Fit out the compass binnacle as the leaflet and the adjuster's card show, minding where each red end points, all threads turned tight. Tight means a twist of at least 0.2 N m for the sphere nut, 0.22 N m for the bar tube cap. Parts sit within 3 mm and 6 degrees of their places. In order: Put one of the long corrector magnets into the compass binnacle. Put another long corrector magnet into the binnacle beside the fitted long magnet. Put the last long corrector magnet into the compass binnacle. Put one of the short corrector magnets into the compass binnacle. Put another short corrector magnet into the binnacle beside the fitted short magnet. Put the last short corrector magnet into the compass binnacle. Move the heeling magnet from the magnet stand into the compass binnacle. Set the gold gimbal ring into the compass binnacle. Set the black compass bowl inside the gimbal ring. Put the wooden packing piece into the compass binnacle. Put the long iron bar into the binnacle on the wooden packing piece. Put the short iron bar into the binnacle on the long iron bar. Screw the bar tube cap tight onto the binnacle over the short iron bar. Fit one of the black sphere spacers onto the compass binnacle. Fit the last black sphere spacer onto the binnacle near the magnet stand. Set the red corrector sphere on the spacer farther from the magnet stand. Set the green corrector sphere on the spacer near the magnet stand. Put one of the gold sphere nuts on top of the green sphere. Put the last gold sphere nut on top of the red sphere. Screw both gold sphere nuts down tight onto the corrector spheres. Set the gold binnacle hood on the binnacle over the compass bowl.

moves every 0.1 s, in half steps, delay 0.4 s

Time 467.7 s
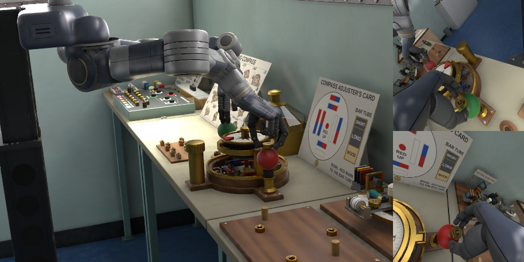C516 R541613611500600499597500476033t515523624i524571626m506570625r490541564l478540558e493542544 L518613687500600499511501599032t516477624i523430625m506430625r490459564l478460558e457567749

R498502501t500504500i500494500m500495500 Lt500496500i500505500m500505500
Rt500504500i500494500m500495500 Lt500496500i500505500m500505500
Rt500504499i500497499m500498499 L498500501t500501500i500501500m500501500
Rt501515496i499492497m500493497r500500498l500501498 Lt501490497i499505498m500504498r500500498l500500499
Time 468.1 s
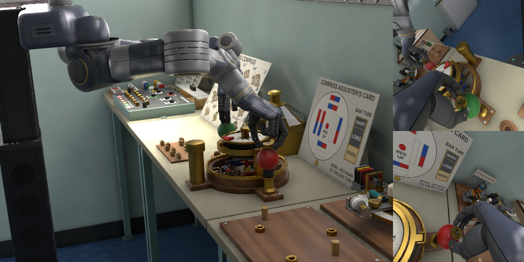C516 R541613611500600500597500476026t515526624i524567626m506567626r490540566l479539559e493542544 L518613687500600499512501599027t515475624i523433625m506433625r490460566l479461559e457567749

Rt502526491i498487495m500488494r500500497l500500497 Lt502479493i499510496m499509495r500500497l500500498
Rt503528489i497485495m499486494 Lt503471489i498514495m499513494l501500497
Rt503529489i497484495m499485494r500500497l501500497 Lt503473490r500500497
Rr500500497 Li497514495m500513495r500500497l501499497
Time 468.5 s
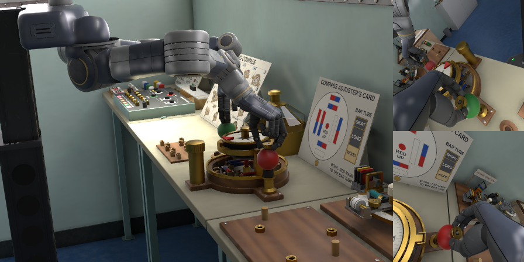C516 R541613611500600500597500476021t515528625i524564626m506564626r490540566l479539559e493543544 L518613687500600499512501599023t515473624i524436626m506435626r490460566l479461559e457567749

Ri497484494l501501498 Lr500500497
R497498499500502500500r500500497l500500498 L497498499500502500500i498515495r500500497l500500498
R497498499500512500500 L497498499500510500500r500500497l500500498
R497496499500522500500r500501497l500500498 L496496500502520499500
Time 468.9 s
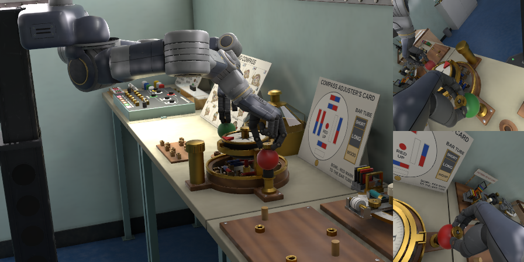C516 R541613611500600500597500476018t515530624i524563626m505563625r490540562l479539556e493543544 L518613687500600499512501599019t515470623i524437625m506436625r490460563l479461557e457567749

R496496498500524500500 L496496500502524499500
R496496498500526500500 L494498501500526500500r500499498l500499498
R494496497500526500500m500485493r499501498l500501499 L494498501500526500500
R494496497500526500500e516500523 L494498501500526500500
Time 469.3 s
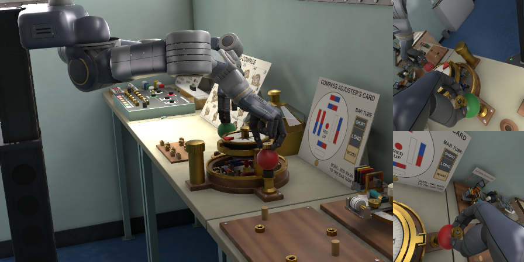C516 R541613611500600500596500472018t515530624i524562626m505563625r490540559l479539554e494543545 L518613687500600499515501599018t515470624i524437625m506436625r490460560l479461554e458567749

R495496496500528500500t508529489l500501499 L494496501500526500500t499474490r499499499l500499499
R492496495497528499500t509529489r500502499l500501499 L492496502500526500500
R492496495497526499500 L492498502502526499500
R494496497500524500500t511529489 L492498502502526499500t496475490r500498499l500499500
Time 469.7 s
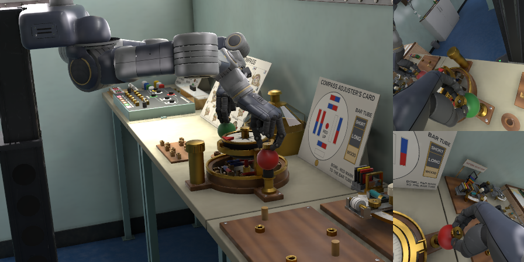C516 R541613612500600500588500453018t511530624i524562625m506564626r490541557l479540552e497544549 L518613687500600499536501593018t518470624i524437625m506437625r491459557l479460552e462567745

R492496495500516500500
R494496497498508501500 L492498502501506502500
Rt513529489 Lt494475490
hold
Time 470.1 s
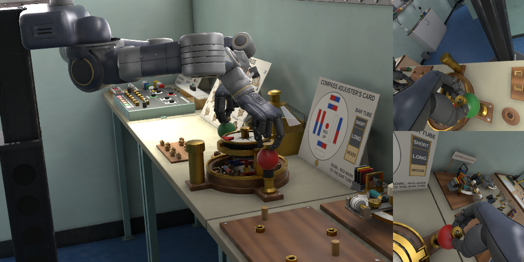C516 R541613611501600500578499437017t510530624i524562625m507564626r490543556l478541551e500545554 L518613687501600499553500585017t520469624i524437625m505437625r490459557l478459551e466566741

R496498500500500500500 L496498500500500500500
Rt514529488 Lt492475490
hold
hold
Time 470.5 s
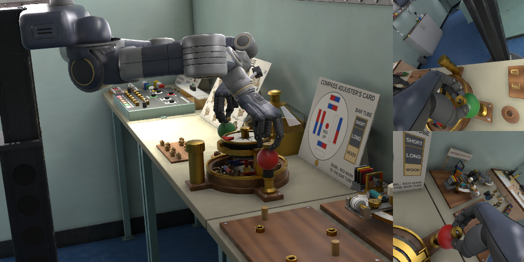C516 R541613611500600500575499433018t511530624i524562625m507563625r490543556l478541551e501546555 L518613687500600499556501583017t520469624i524437625m505437625r490457556l478458551e467566739

R498498501500500500500 L496498500500500500500
hold
Rt515529488i497484494m499484493 Lt491475490
hold
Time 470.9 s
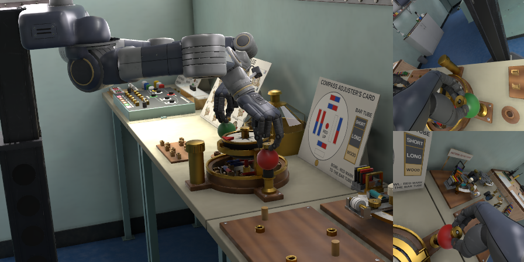C516 R541613611501600500575499434018t511530624i524562625m507564625r490543556l478541551e501546555 L518613687500600499556501583017t520469624i524437625m505438625r490457556l478458551e467566739

Rt513528489m499485493 Lt493476490i497513495
R496498500t507514496i498493498m499493497 Lt495488496i499506498m501505498
R495496499t499500500i499500500m500501500 L494496501t501500500i501500500m500500501
R494496497500500500500t499498500i499502500m500502500 L492496502502500499500t500501500i501498500m500498500
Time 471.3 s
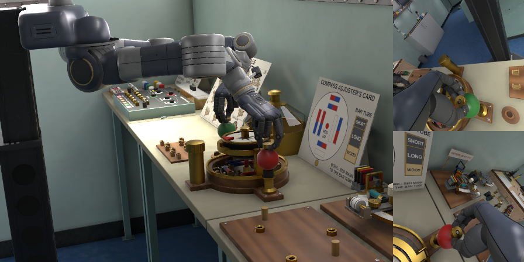C516 R541613611501600500576499434018t512530624i524562625m506563625r490543556l478541551e501546555 L518613687500600499555501583017t519470624i524438625m505437625r490457556l478458551e467566739

R494496497500496500500t500497500i499503500m501503500 L495496503502496499500t500502500i500497500m500497500
R496496500500482500500t500497500i500503500m500504500 L498498501500482500500t500503500i500495500m500497499
R499498503500460500500t501495500i500505500m500505500r500498502l500499501 L499500498500460500500t499505500i500494500m500496499r500501502l500501502
R502500503500448500500t502496500i500505499r500499504l500499503e473490462 L500500500500448500500t497504500i499495500r500501504l500501503e465514535
